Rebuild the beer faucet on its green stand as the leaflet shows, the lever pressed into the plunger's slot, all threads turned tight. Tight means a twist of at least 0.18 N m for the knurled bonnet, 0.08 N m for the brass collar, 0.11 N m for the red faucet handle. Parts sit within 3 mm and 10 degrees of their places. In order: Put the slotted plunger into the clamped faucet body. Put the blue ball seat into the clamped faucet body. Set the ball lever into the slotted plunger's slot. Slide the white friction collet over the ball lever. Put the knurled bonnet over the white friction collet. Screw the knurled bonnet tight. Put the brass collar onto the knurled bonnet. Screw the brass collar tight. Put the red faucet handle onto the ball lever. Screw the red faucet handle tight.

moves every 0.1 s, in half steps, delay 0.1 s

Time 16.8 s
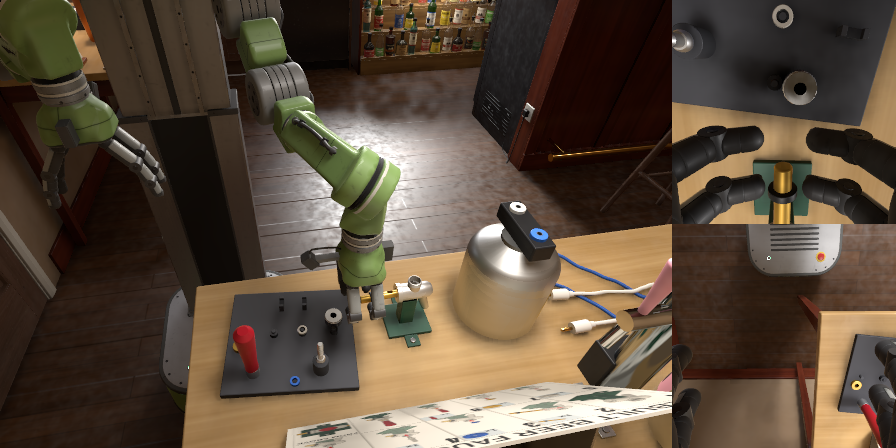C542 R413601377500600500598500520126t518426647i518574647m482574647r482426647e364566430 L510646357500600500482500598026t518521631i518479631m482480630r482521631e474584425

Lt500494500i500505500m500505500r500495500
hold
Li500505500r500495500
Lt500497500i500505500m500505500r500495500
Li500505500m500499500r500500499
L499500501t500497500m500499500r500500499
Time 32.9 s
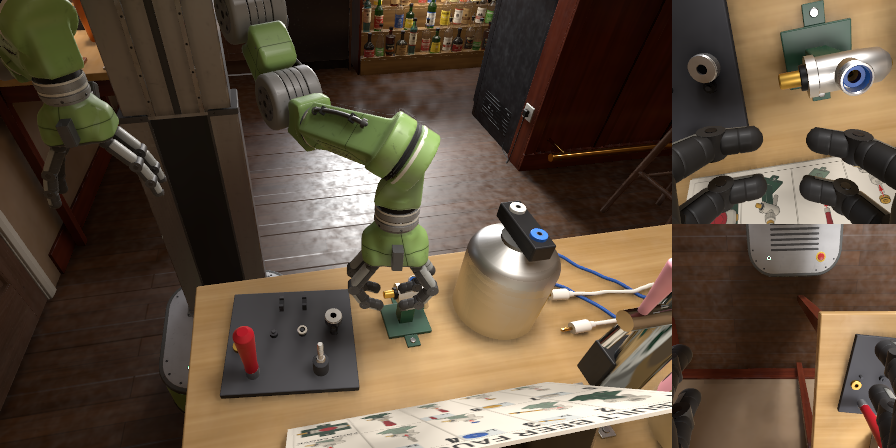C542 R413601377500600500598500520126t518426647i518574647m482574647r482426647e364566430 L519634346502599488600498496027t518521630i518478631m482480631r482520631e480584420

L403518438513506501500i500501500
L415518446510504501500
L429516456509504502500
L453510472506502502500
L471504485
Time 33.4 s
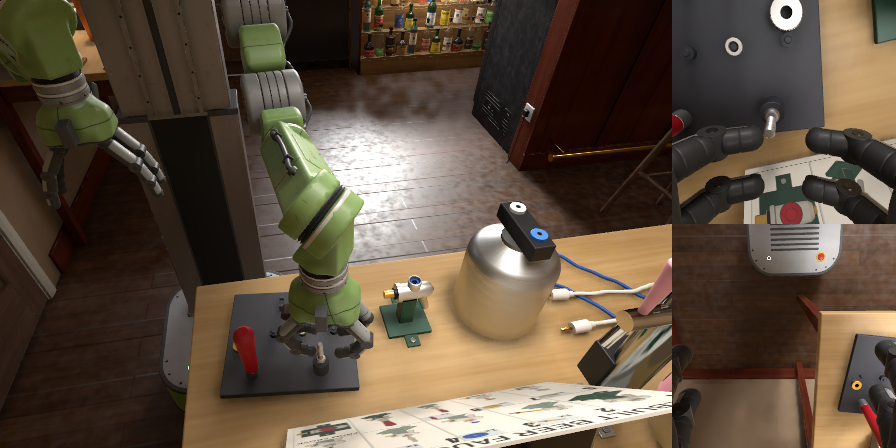C542 R412601377500600500598500520126t518426647i518574647m482574647r482426647e364566430 L496639331501600500600499492026t518521630i518479631m482479631r482521631e475580406

L487502494
hold
L500498503
L500498503500500500500
L499500501
L500510503
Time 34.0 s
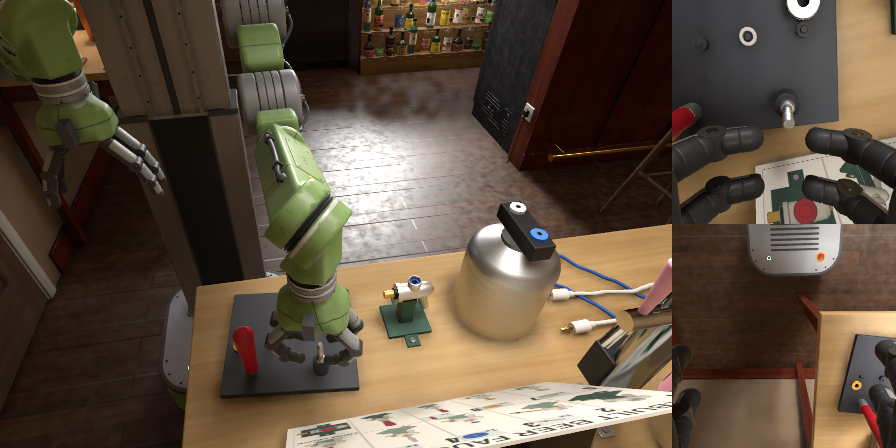C542 R413601377500600500598500520126t518426647i518574647m482574647r482426647e364566430 L494640329500600500600500492026t518521630i518479631m482479631r482521631e474579404

L503520503
L504528504
L502534504
L502536504
L500530503500500500500
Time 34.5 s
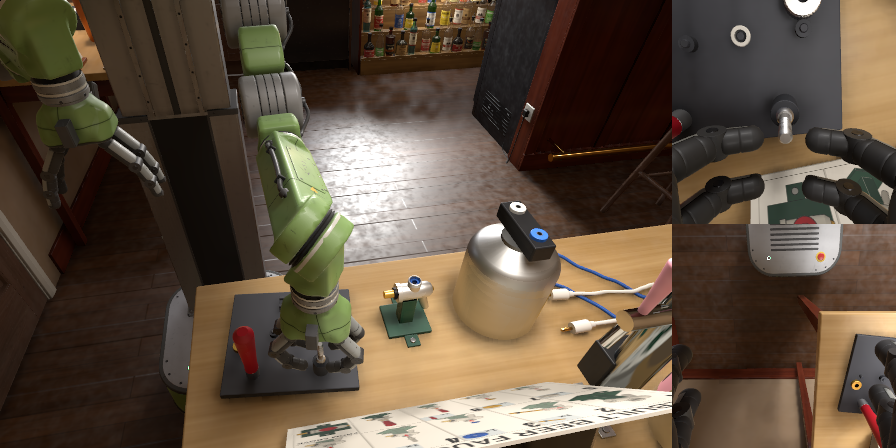C542 R412601377500600500598500520126t518426647i518574647m482574647r482426647e364566430 L494646330500600500600500492026t518521630i518479631m482479631r482521631e474580404

L499526501
L499520501
L499510501
hold
hold
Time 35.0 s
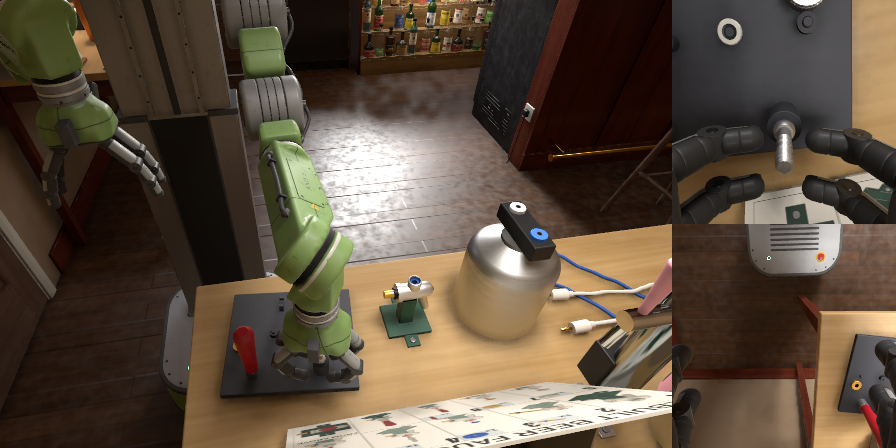C542 R412601377500600500598500520126t518426647i518574647m482574647r482426647e364566430 L495653330500600501600500492026t518521630i518479631m482479631r482521631e475581404

hold
Lt500495500i500505500m500505500r500495500
hold
Li500505500m500505500r500495500
Lt500497500i500505500m500505500r500495500
Li500505500m500505500r500495500
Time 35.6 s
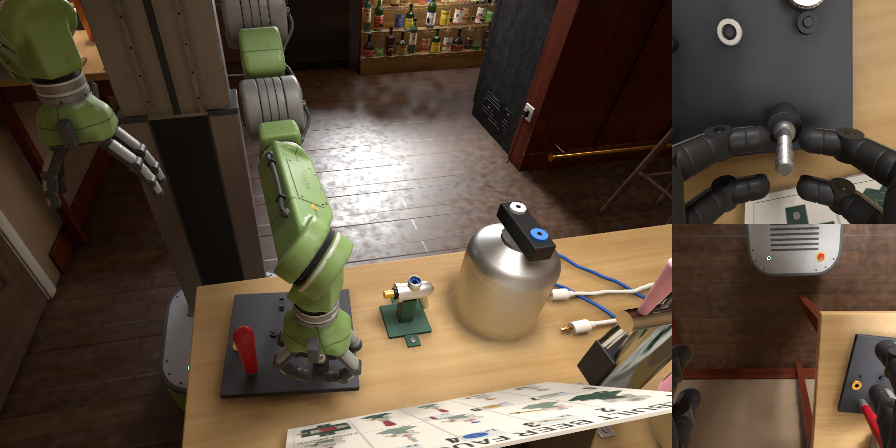C542 R412601377500600500598500520126t518426647i518574647m482574647r482426647e364566430 L495653330500600500600500492017t518516630i518483631m482484631r482516631e475581404

Lt500497500i500505500m500505500r500495500
Lt500497500i500505500m500505500r500495500
Lt500496500i500505500m500505500r500495500
Lt500496500i500506500m500505500r500495500
Lt500501500i500501499m500505500r500495500
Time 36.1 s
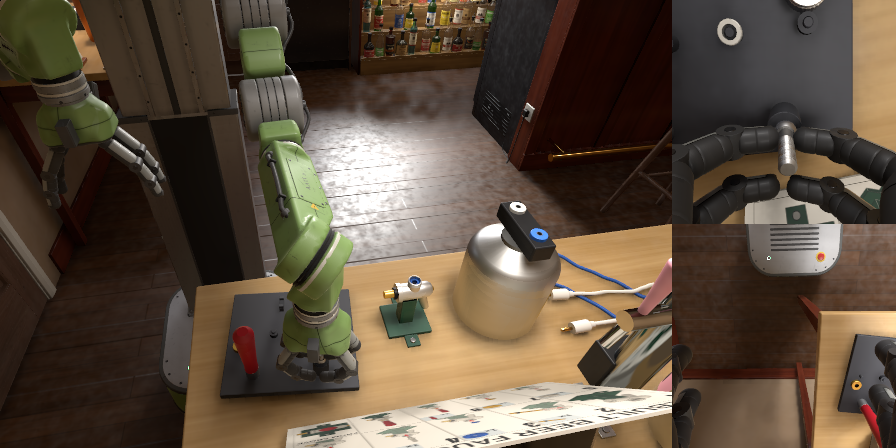C542 R412601377500600500598500520126t518426647i518574647m482574647r482426647e364566430 L495653330500600500600500492007t518512631i518489631m482491631r482509631e475581404

Lt500497498i500507496m500505497r500496497
Lt500493495i500512492m500509493r500491493
Lt500490493i500516489m500513489r500487489
Lr500488492
L499494501t500490494i500516490m500513491r500487492
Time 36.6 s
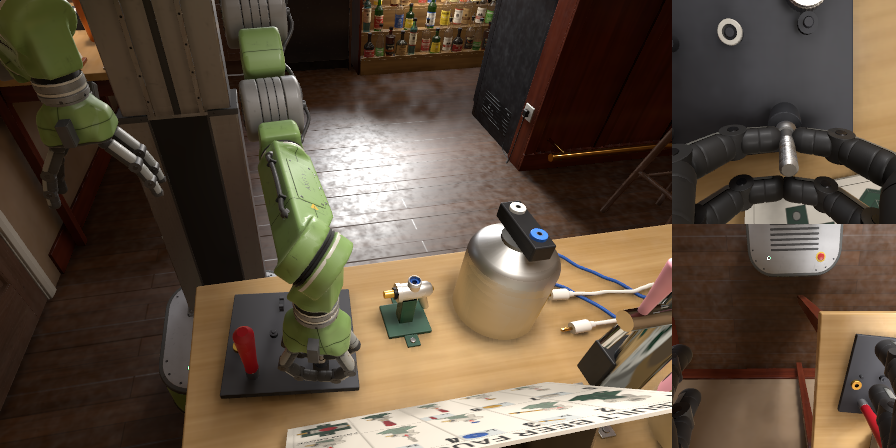C542 R412601377500600500598500520126t518426647i518574647m482574647r482426647e364566430 L495653330500600500600500492004t518511630i518491631m482495629r482506629e475581404

L499490501t500490495m500513493r500487493
L499484501
L500478503m500513492
L500470503
L499462501
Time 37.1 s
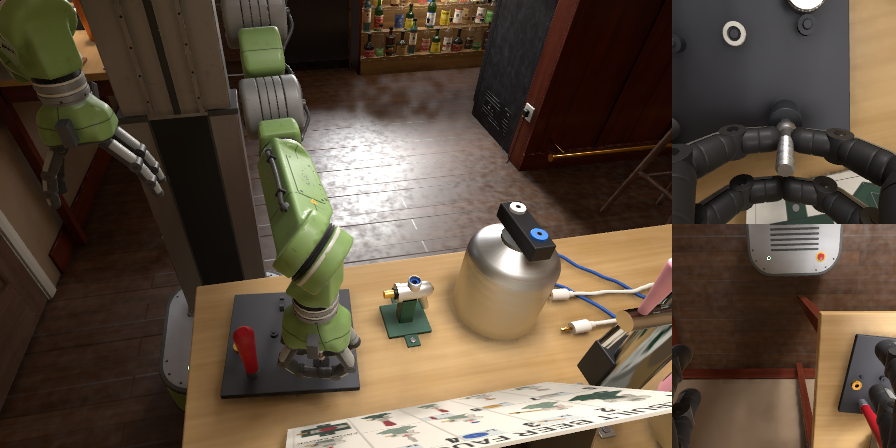C542 R412601377500600500598500520126t518426647i518574647m482574647r482426647e364566430 L495650330500600500600500492004t518510630i518491631m482495629r482505629e474581404

L499462501
L499470501
L499482501
hold
hold
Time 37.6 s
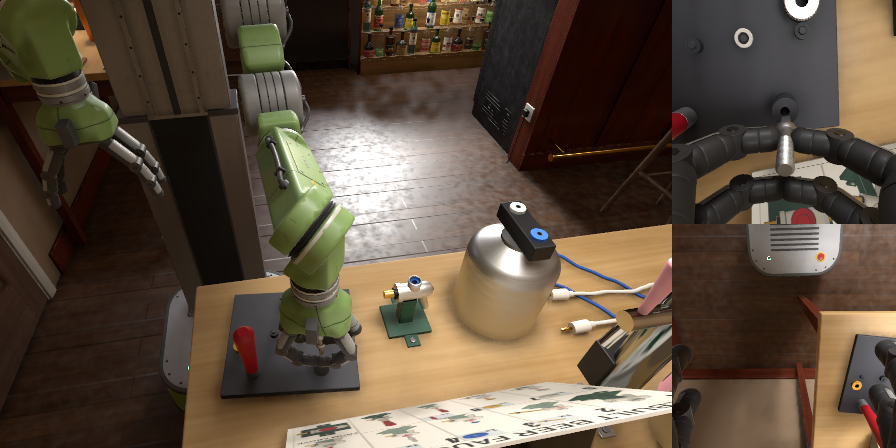C542 R412601377500600500598500520126t518426647i518574647m482574647r482426647e364566430 L495642330500600500600500492004t518510630i518491631m482495629r482505629e474579404

hold
L507490507
L516480515
L534470528500496503500
L553462539500494503500
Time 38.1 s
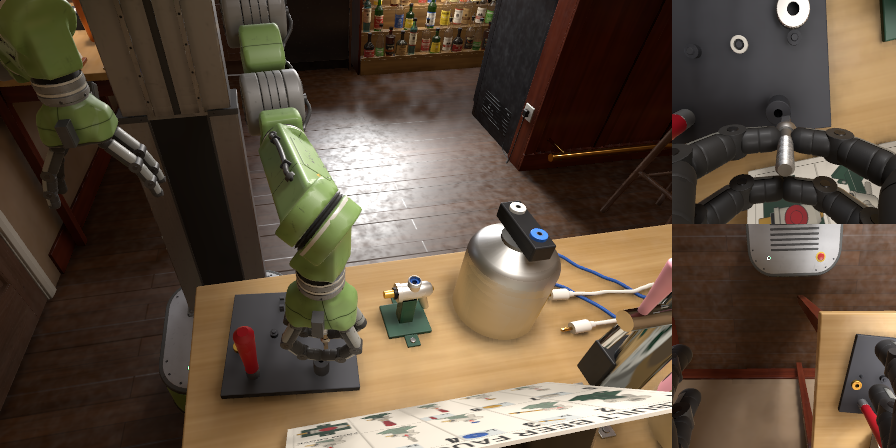C542 R412601377500600500598500520126t518426647i518574647m482574647r482426647e364566430 L497639332500600500600500492004t518510630i518491631m482495629r482505629e475579405

L572456551500494500500
L586452560501494501500
L593454564501494501500
L593460564501494501500
L583472557501494501500
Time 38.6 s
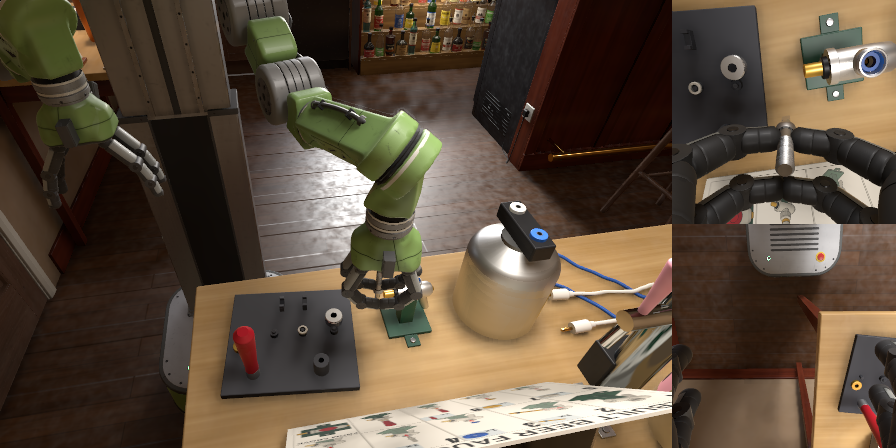C542 R413601377500600500598500520126t518426647i518574647m482574647r482426647e364566430 L519627347498600500600502498004t518510630i518491631m482495629r482505629e482577412

L569486548
L547494534501498499500
L527498521
L510498509
L502498504
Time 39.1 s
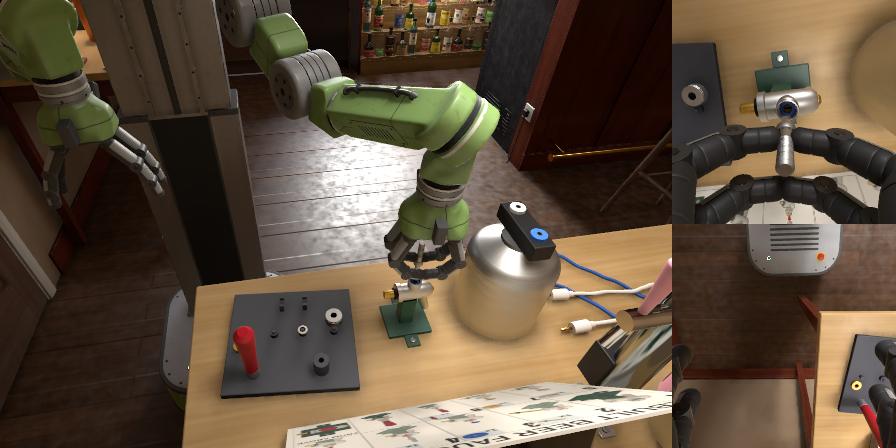C542 R413601377500600500598500520126t518426647i518574647m482574647r482426647e364566430 L534625356498600500600502501004t518510630i518491631m482495629r482505629e488576415

hold
hold
L497506500500498500500t500489493i500519487m500516489r500485490
L496514502t500485490i500524482m500521484r500480485
L496518502501498499500t500485489i500525481r500479484
L496518502499498499500t500484489i500526481m500522483r500478484
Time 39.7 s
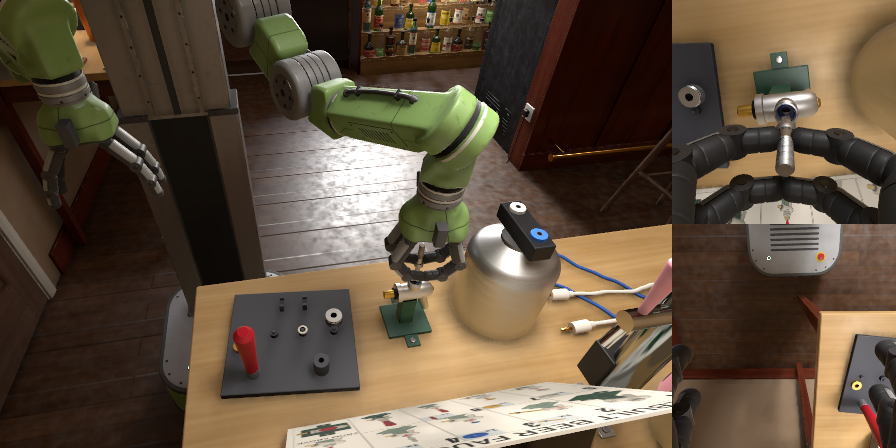C542 R413601377500600500598500520126t518426647i518574647m482574647r482426647e364566430 L534627356498600501600502502003t518510630i518491631m482495629r482505629e488576415

L497518503499498499500
L499518501
L499516501
L499512501
L497510503
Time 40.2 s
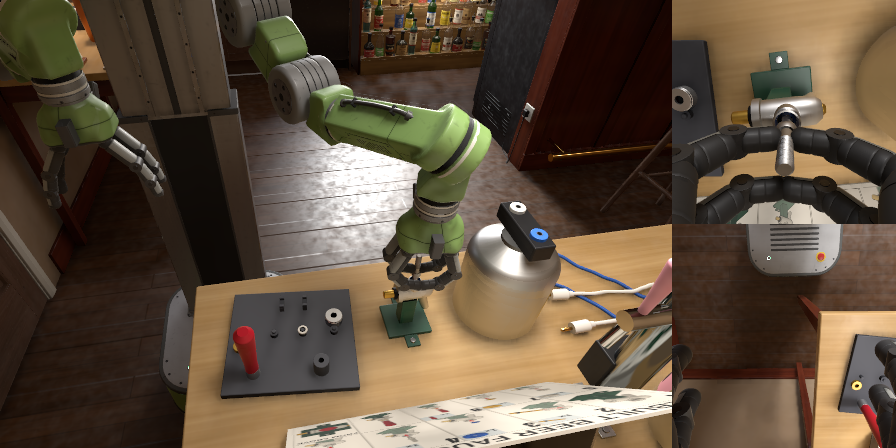C542 R413601377500600500598500520126t518426647i518574647m482574647r482426647e364566430 L534632356498600500600502503003t518510630i518491631m482495629r482505629e487579416

L497510503
L497508503
L499506501
L499506501
L497506500
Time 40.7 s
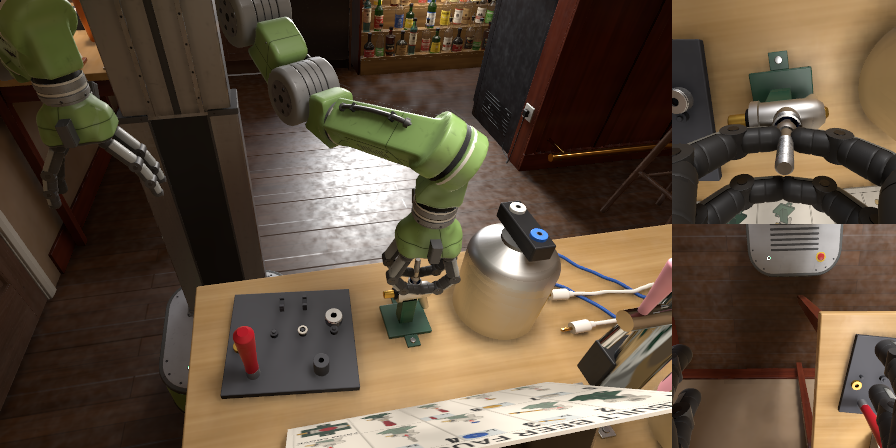C542 R413601377500600500598500520126t518426647i518574647m482574647r482426647e364566430 L534634356499600500600501503003t518510630i518491631m482495629r482505629e487579416

L497508500
L499510501
L499512501
L497512503
L497510503
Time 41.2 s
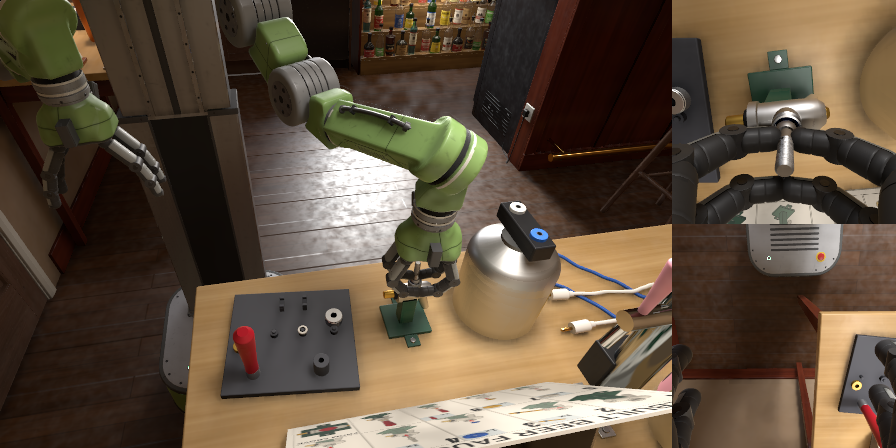C542 R412601377500600500598500520126t518426647i518574647m482574647r482426647e364566430 L534636356499600500600501503003t518510630i518491631m482495629r482505629e487580416

L497510503
hold
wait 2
L499506501
L497502503
L497498503
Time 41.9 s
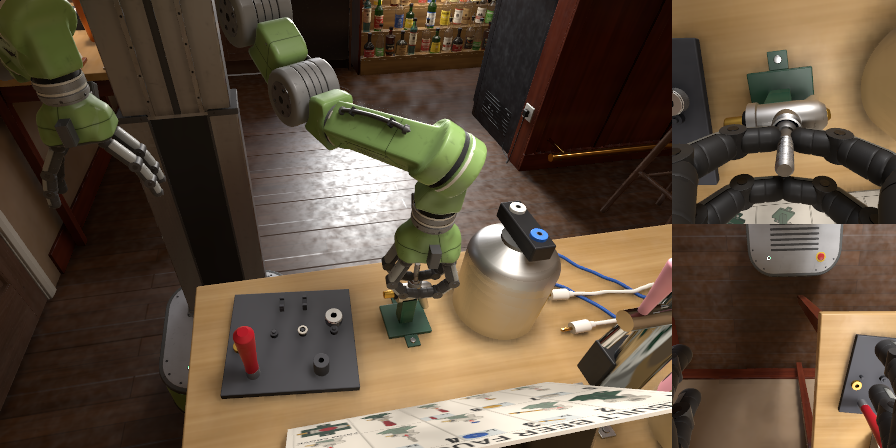C542 R412601377500600500598500520126t518426647i518574647m482574647r482426647e364566430 L534636356499600501600501503003t518510630i518491631m482495629r482505629e487580416

L499496501
hold
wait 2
Lt500487492i500520486m500517488r500483488
Lt500496498i500508496m500507497r500494497
Lt500501500i500500501m500500501r500500501
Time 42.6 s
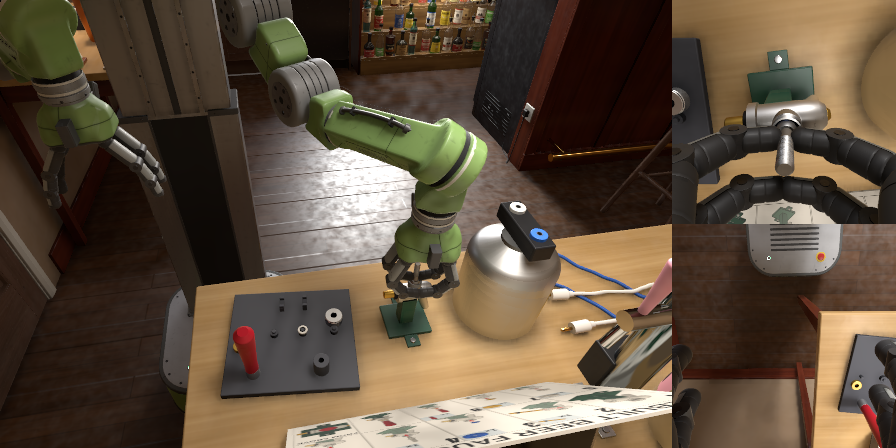C542 R413601377500600500598500520126t518426647i518574647m482574647r482426647e364566430 L534636356498600500600502503003t518510630i518491631m482495629r482505629e487580416

L499496501500498500500t500501500i500499500m500499500r500501500
L497486503t500502499i500498499m500498499r500501499
L497474503500502500500t500502499i500498499m500498499r500502499
L497452500t500505499i500494499m500493499r500507499
L493434499500500500500t500510500i500489499m500488500r500513500
